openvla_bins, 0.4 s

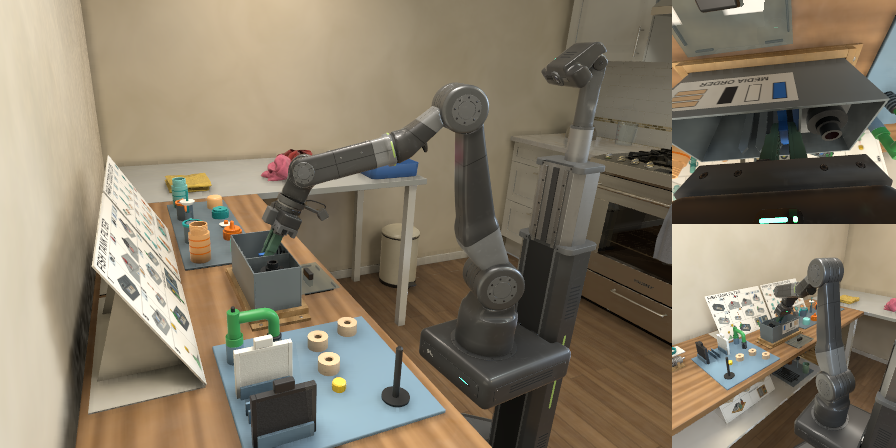R -167 76 1135, -43 90 13, 39 31 -87, 11. Base. Camera 573, 3 -94 -34

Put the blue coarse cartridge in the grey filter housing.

128 128 128 128 128 128 60 128 128 128
